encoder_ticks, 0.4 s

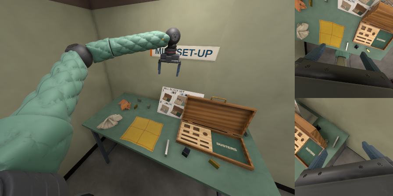R joints 67 51 -35 51 84 -83 -57, 987 -712 1227, 48 39 -79, 70 -71 7, 110. L joints 109 38 -92 95 -74 98 -122, 804 144 1395, 0 0 -100, 0 -100 0, 110. Torso joints 831. Base. Head 22 32. Camera 150 29 1611, 78 32 -54, 37 -93 -1
2816,2631,1652,2623,3003,1108,1402,110,3289,2479,1004,3127,1201,3167,659,110,831,0,0,2048,2298,2412

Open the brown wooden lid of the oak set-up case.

2891,2589,1540,2545,3039,1051,1307,110,3288,2479,1004,3129,1200,3166,660,110,833,0,0,2048,2298,2412
